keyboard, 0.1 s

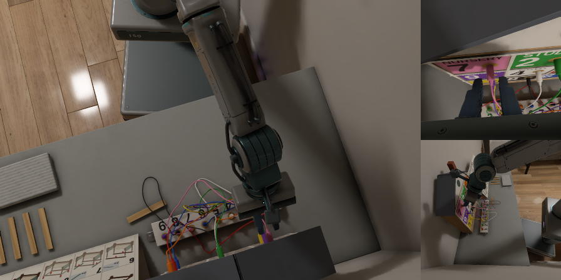R 109 988 35, 16 83 -54, -96 0 -28, 21. Camera 1309, -1 98 21, 100 1 0

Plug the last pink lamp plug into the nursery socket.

> a5 r6 w16
